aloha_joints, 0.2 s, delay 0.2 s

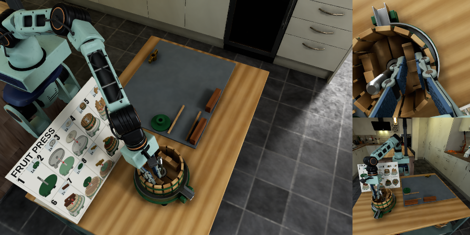R joints -4 64 -44 61 49 55 152, 721 -206 991, 26 -6 -96, -22 -97 0, 18. Torso joints 448. Base. Camera 948 -500 1867, -25 51 -82, 90 43 0
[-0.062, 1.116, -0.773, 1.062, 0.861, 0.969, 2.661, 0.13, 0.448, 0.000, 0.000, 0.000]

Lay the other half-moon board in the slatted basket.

[-0.063, 1.122, -0.776, 1.055, 0.855, 0.974, 2.668, 0.24, 0.448, 0.000, 0.000, 0.000]
